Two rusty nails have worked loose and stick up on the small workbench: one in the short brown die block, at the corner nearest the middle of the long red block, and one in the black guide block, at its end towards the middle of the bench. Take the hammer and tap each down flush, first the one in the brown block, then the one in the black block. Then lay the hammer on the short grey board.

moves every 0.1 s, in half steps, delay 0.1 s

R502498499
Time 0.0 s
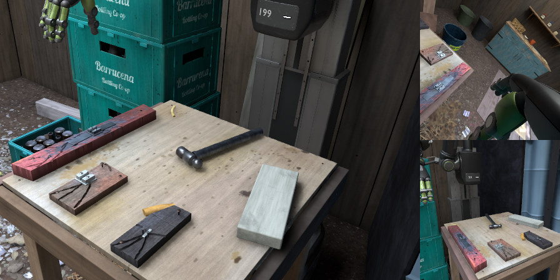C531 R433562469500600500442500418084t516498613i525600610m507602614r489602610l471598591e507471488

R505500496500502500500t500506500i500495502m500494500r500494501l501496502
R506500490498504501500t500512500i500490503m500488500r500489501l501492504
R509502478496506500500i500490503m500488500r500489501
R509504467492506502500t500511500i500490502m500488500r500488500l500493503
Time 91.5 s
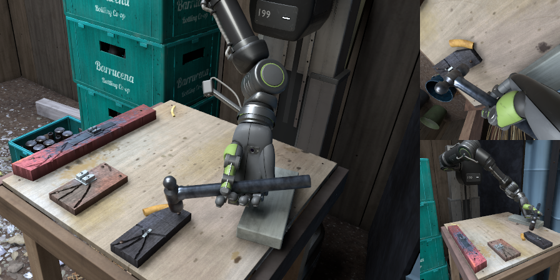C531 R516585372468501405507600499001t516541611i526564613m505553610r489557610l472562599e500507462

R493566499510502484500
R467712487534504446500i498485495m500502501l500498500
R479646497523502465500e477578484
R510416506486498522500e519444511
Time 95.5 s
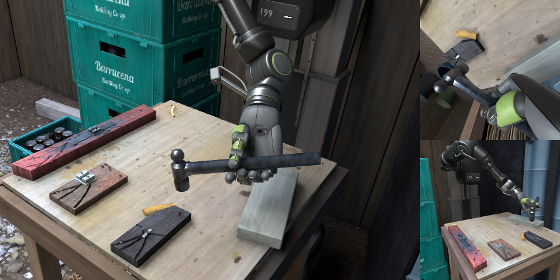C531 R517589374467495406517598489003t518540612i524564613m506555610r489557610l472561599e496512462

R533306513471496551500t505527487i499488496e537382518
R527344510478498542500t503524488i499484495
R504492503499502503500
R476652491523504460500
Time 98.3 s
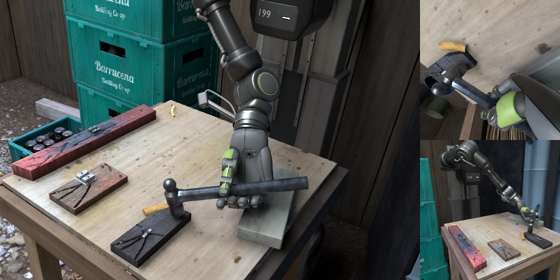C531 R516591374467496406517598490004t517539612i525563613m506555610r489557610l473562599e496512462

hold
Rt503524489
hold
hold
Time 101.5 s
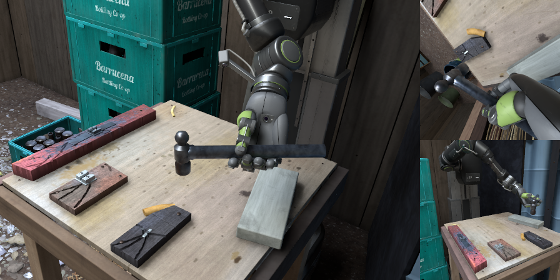C531 R518581374469493405506599491001t516543611i526564613m506555610r489557610l472563599e501505462

R517356508474496534500t503519491l499502500e519416517
R530300512466494545500t507522489i497488496l499501500e530386526
R518390509t504519491i497483495m500498500l500501500
R493562499511502486500l500503500
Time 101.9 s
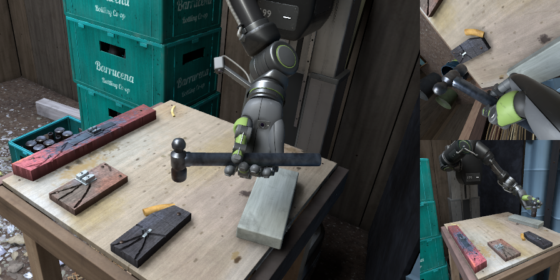C531 R519574374471487405500599487001t516543611i526565613m506555611r489557610l472566599e502501463

R470704488537504452500l500503500
R480658496529504462500e478590482
R507438506489500514500l500503500e512460507
R528302513467496547500t507521490i498486495l499503500e531386523
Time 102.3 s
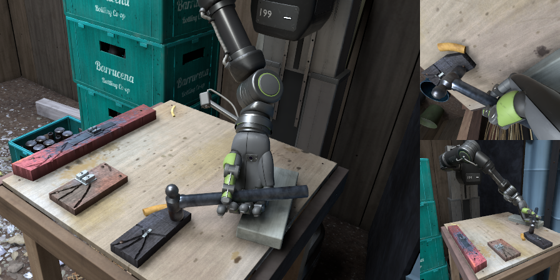C531 R516598373468507406519598501000t515542611i526563613m506555611r489557610l473572599e498515460

R525342510473496537500t504519491i497482495m500498499l500502500e525414521
R504492503499500503500t504518491e504496500
R478654491527504463500e476588478
R472706491536504450500e472622473
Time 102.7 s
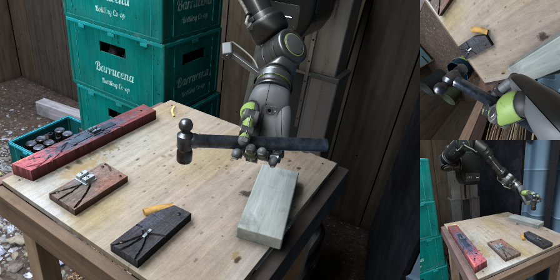C531 R520574375470488405500599487000t517544611i525566613m506554611r489557610l472573599e502501463

R494536501506500493500i499481494l500498500e494520496
R519332508470496541500e525402521
R528310513468496544500t504521490i499484495m500501500l499499500
R513422509487500519500t501519491m500499499
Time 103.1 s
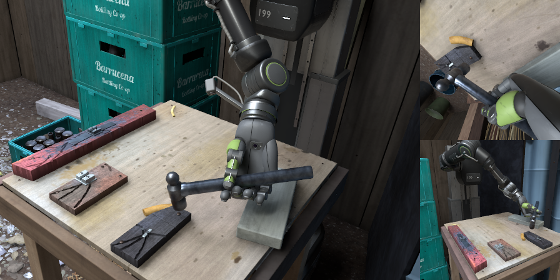C531 R517583373469494405507599491000t519543611i525564613m506553610r489557610l473572599e500505462

R488594494518502478500t503519491l500503500
R469718486539504446500l500503500e467630472
R483624497521502470500e482572484
R512394507482496526500e517436512
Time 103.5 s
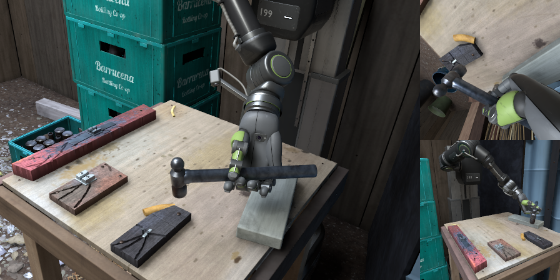C531 R517593373468504405516599498000t517544611i525565613m506554610r489557610l472575599e499512461

R531298514465494548500t506521490i499486496m500499500e532382525
R523364511478498533500t502519491i499482494l500498500
R498528501506502493500t503518491l500499500
R474680488532504456500
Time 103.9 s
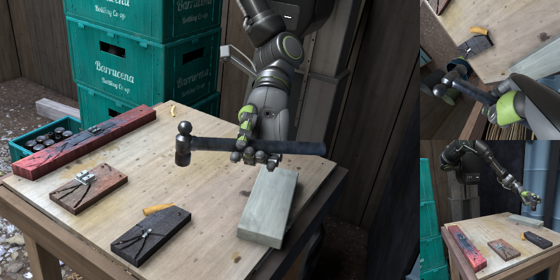C531 R520571375471486405498599485000t518544611i525565613m506554610r489557610l472576599e503499464

R474690492533502453500e470612479
R495534504506500493500t503517492i498485495m500498499r500499500l499501500e498516496
R513404509484498523500e515440508
R516412510t504518492m500498499r499500500l499501500e512450507
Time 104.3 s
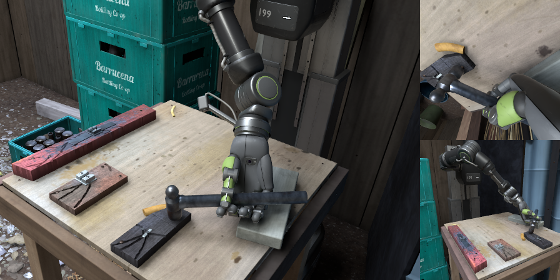C531 R516596373468505405518598499000t517544610i526562612m506553610r489557610l473577598e499513460

R506468504496500506500r500499500l500501500e505486502
Re502500499
R499498498t502516492i497484495
hold
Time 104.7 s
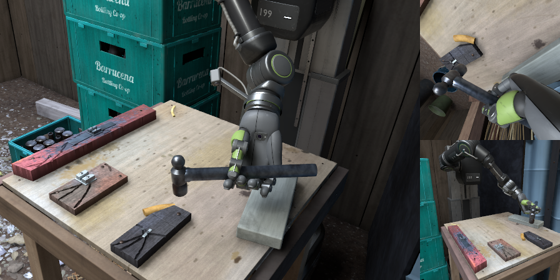C531 R518585374468497405510599494000t518545611i526564613m506553610r489557610l472578599e500507462

R502494510501500502500l500498500
R500492518503500505500
R498490532509500509500
R497488546517500512500i499482495l500501500
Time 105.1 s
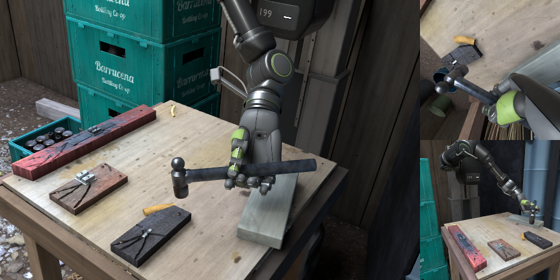C531 R518585376469498405509599495000t518546610i524565613m506553610r489556610l472576599e500506462

R499486563529498515500t501515493l500503500
R497484574539498517500
R497484583548498517500t502516492i499480494l500499500
R495484588552498515500
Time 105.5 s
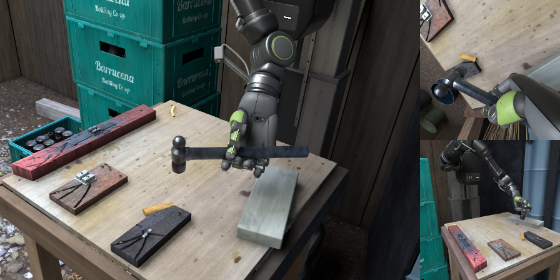C531 R517583387469512406499599513000t517545611i524566613m506553610r489556610l472578598e501496466

R493486594554498512500
R491486597557496508500
R490488596561492502500m500497498l500502500
R489490585562490495500
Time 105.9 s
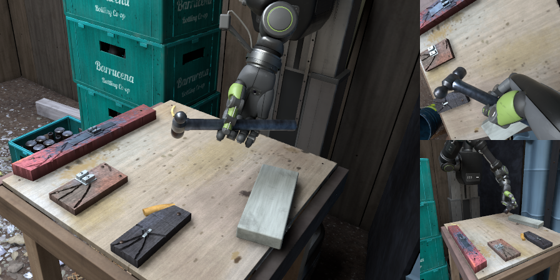C531 R515582406469544415490587548000t517545610i524565613m506553610r489556610l472576599e499487473

R486494569564488490500
R485498552566488489500
R487500533565486487500m500498499l500498500
R489500523567486486500
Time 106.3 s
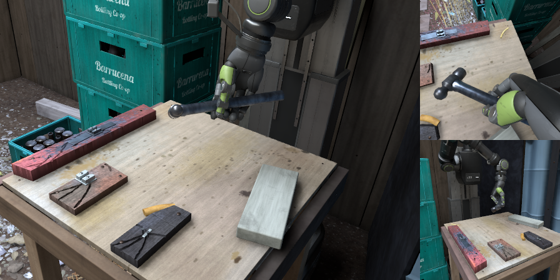C531 R513581422479577440489559580000t517544611i524565613m506552610r489556610l472578598e489490477

R491502513566484484500
R490506507562484486500l499503500
R490514502554486488500
R493524503543490488500
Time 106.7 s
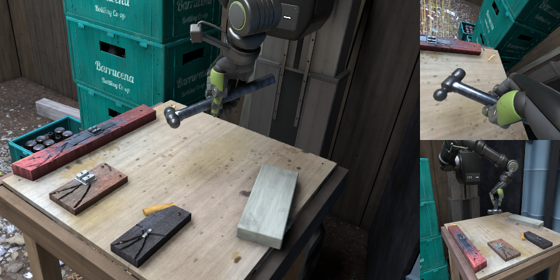C531 R510583426494598480483519597000t517544611i524565613m506552610r489556610l472577598e488501470

R497538504525494492500
R500548504i499483495l500498500
R502548504
R504542503
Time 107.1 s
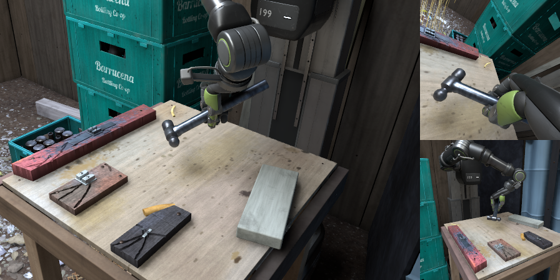C531 R509591427501600501479499598000t517544611i525564613m506552610r489556610l472579598e492511464

R505536502499500503500l500502500
R507534501t504518492l500504499
R507532501
R507530501m500499500l500498500
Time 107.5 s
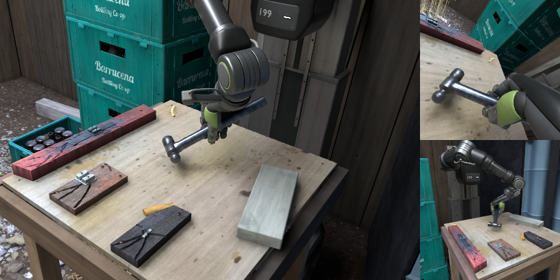C531 R510599427500600501479499598000t516543611i526564613m506552609r489556610l472581598e493516462

R508528503t504520491i497484495m500502502l500497501
R508526503
R506524504m500501500l500497501
R505520502
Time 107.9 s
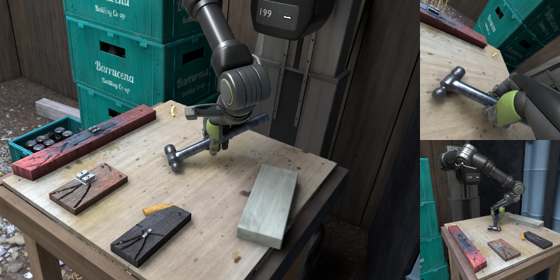C531 R511606427500600501479499598000t517544611i524564613m506553611r489556610l473578598e495521461

R504512503m500498498r500498499l500499500
R503504501
R500502500
hold
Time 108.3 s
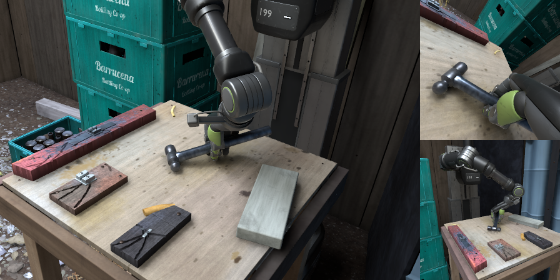C531 R512609428499600500479500598000t516544611i523564613m506553610r489557610l473576599e496522461

Rt504519491r500499500l499502500
hold
hold
R500500500r500497499l500499500
R499502498
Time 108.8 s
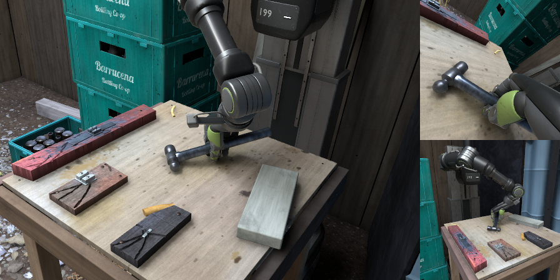C531 R512609427499600500479500598000t517544611i523564613m506553610r489557610l472578598e496523461

hold
hold
Rt504518491i500484495l500502500
hold
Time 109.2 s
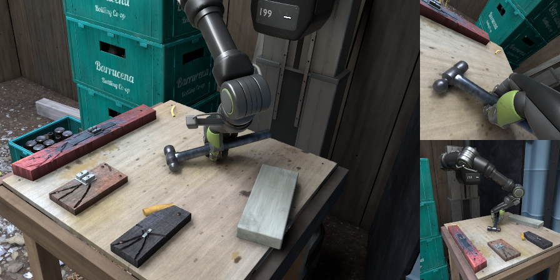C531 R512610427499600500479500598000t517544611i523563613m506553610r489557610l472577598e496523460

Rt502511496i500490498m500499500r500498499l500501500
Rt500502500i499499500m500499500r500499500l500498500
Rt499499500i498501500m500501500r500501500l500499500
Rt500500499i499501500m500502500r500502500l500501500
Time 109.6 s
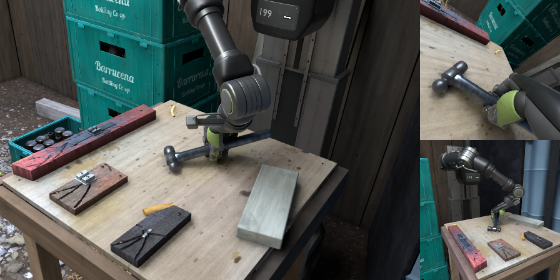C531 R512610427500600500479500598001t517542612i524565613m506553610r489557610l472577598e496523460

Rt500500499i499501500m500503500r500503500
Rt500499499i500502500m500504500r500504500l500503499
Rt500492501i500509501m500512502r500508500l500505499
Rt500484501i501516501m500516503r500512501l499510497
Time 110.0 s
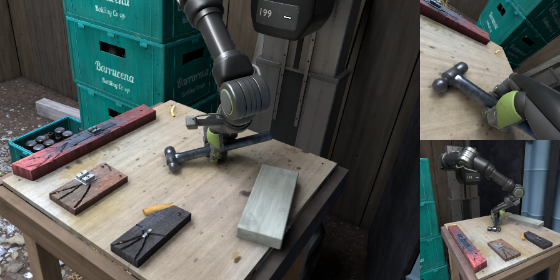C531 R512610427500600500479500598006t516539612i523565613m506557610r489560610l472579598e496523460

Rt500481501i501517500m501517503r500511501l499510497
Rt500483500i501507500m501513502r500512501l500506498
Rt500494500i501500500m501507501l500501500
Rt500501500m500503501l500498501
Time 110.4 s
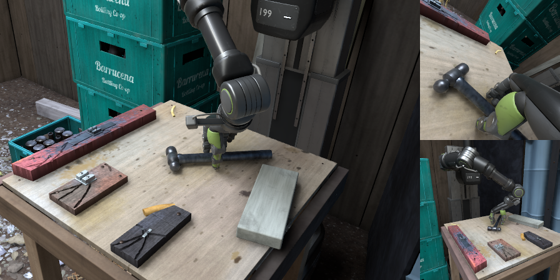C531 R512610427500600500479500598041t516520613i524578614m506575614r489574611l472589595e496523460

Rt500504501l500497501
Rl500497501
Ri500501500l500496501
Rt500501500l500496501
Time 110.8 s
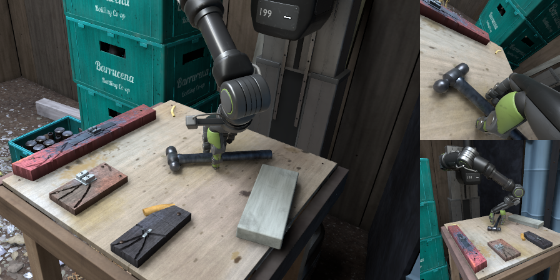C531 R512610427500600500479500598037t516523614i525576614m506577614r489577611l472584597e496523460

Rl500496501
Rl500496501
R500496500l500496501
R497492499500502500500l500496501
R495492498
R495496498
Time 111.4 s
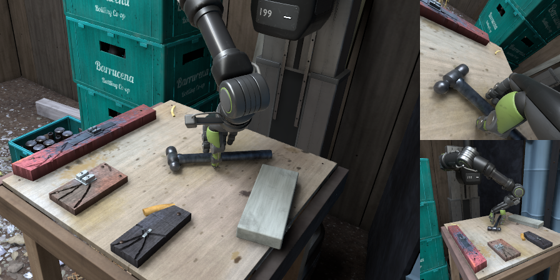C531 R511609427500600500479500598037t517523613i525576614m506577614r489577611l472578598e496523461

hold
R500500500l500501500
Rt500501500i500498500m500498500r500498500l500502500
Rt500505500i500495500m500495500r500495500l500496501
Ri500495500m500495500l500496501
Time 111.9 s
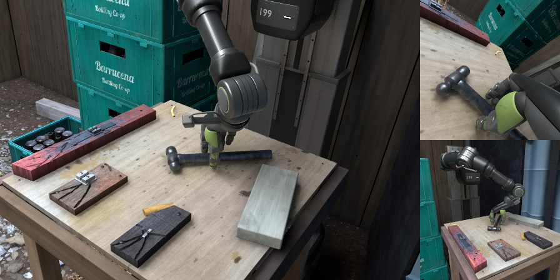C531 R511609427500600500480500598036t517524613i525575614m506576614r489576611l472579598e495523461

Rt500505500i500495500m500495500r500495500l500495501
Rt500505500m500496500r500496500l500495501
Rt500505499i500497500m500498500
R500498500t499500500i500499500m500499500r500499500l500499500
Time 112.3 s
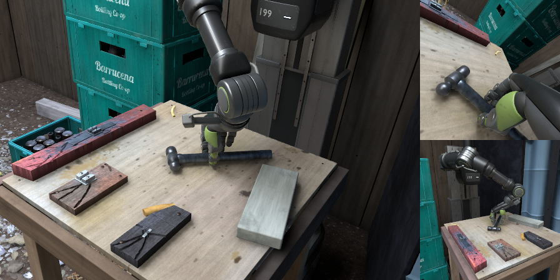C531 R511609427500600500480500598024t517530613i525570614m506570614r489570611l472572599e495523461

Rt500505499i500498500m500498500r500499500l500499500
Rt501514496i500493499m500495499
Rt500501500i500499500m500499500
Rt500497501i500502500
R501502502
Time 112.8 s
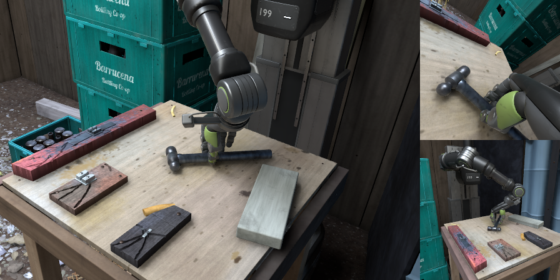C531 R510609426500600500480500598017t516534613i525567613m506568614r489569611l472571599e495523461

R501506502t500497501
R501506502t500499500i500503500
R502506499
hold
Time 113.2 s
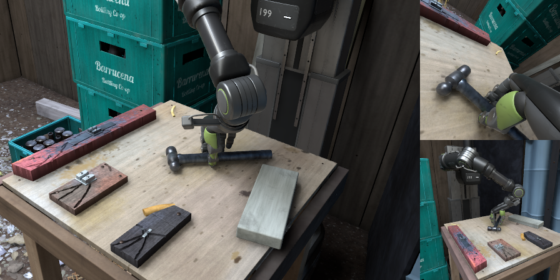C531 R510610427500600500480500598020t516531613i524567613m506568614r489569611l472571599e496523461

Ri501504500
hold
Ri501505500
hold
Rt500504500i500495499m500496500r500496500l500498500
Rm500495500r500495500
Ri500499500m500495500r500495500
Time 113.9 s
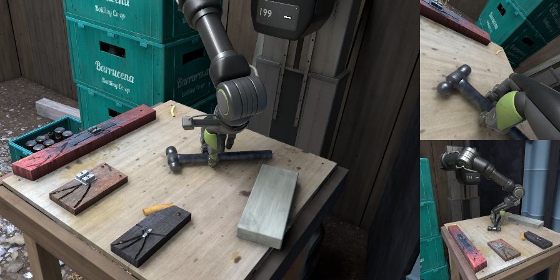C531 R510610426500600500480500598018t516532613i525565613m506567614r489567611l472570599e496524460

Rt500500499m500495500r500495500l500499500
Rt500506498i500496499m500499499r500499500l500496500
Rt502519493i499488497m500496498r500497499l500491500
Rt504532486i498484495m500493497r500495499
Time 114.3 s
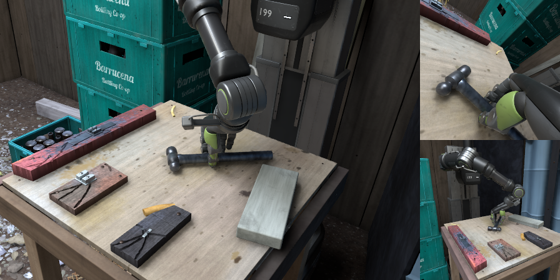C531 R510610427500600500480500598017t516531613i525564613m506564614r489564612l472567599e496524460

Rt505535483i498482495m500492497
hold
R502500504500500500500r499494498
Rm499492497r499493498
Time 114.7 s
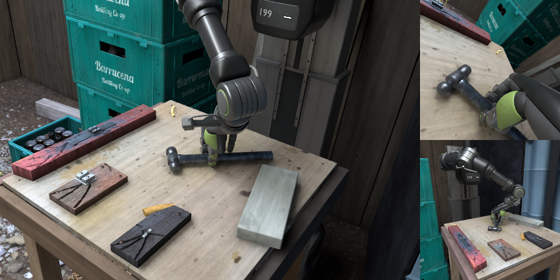C531 R510610426500600500480500598014t516533613i526563613m507564614r489564612l472560599e496524460

hold
R501500502
hold
R501496502
R501488502
R498476501
R497464499
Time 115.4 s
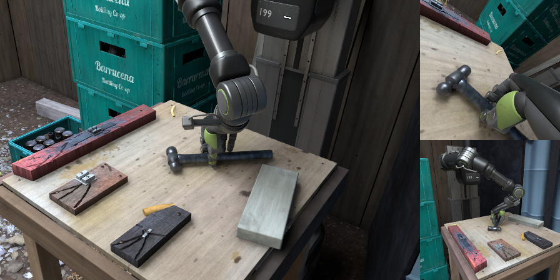C531 R510609427500600500479500598014t516533613i526563613m506564614r488564612l472560599e495523461

R493458499t506533483i497482494l500498500
R490456498
R486456498
R486460498
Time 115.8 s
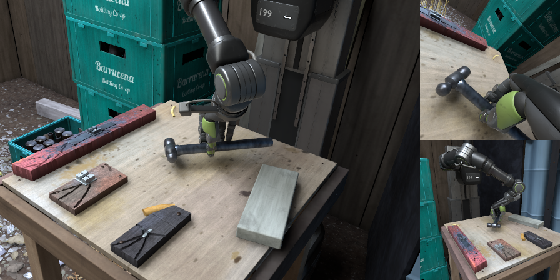C531 R509602426500600500480500598014t516533613i526564613m506563614r488563612l472559599e493519462

R490474498
R498488501
hold
R501496502
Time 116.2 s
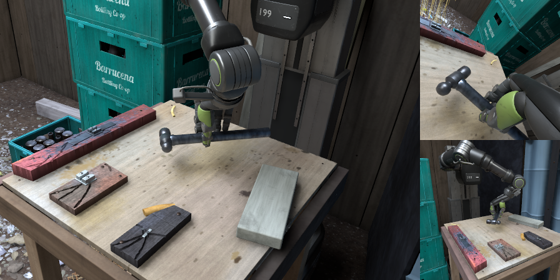C531 R507597426500600500480500598014t516533613i526564613m506563614r488563612l472559599e492516463

hold
hold
R501482502
R503466501
R502444499
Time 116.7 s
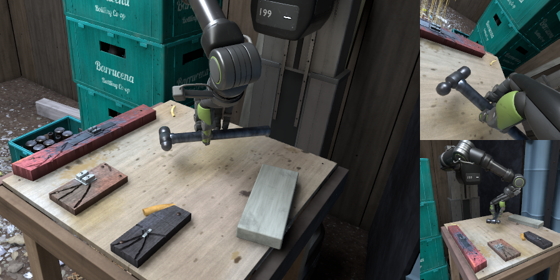C531 R506595426500600500480500598014t516533613i526564613m506563614r488563612l472559599e492515463

R503430501497502504500e497456512
R505434502484516508500e490446520
R508450503469532515500e481442531
R511466504459542517500e477442540
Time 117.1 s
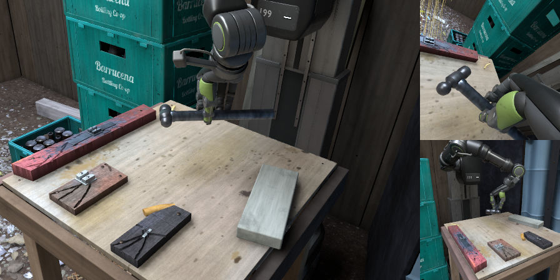C531 R507583425497600493487507599014t516533613i526564613m506563614r488563612l472559599e490507466

R510474502451544519500e480442543
R512480501447542519500e486442544
R513482498447538519500e498442543
R514484496445534519500
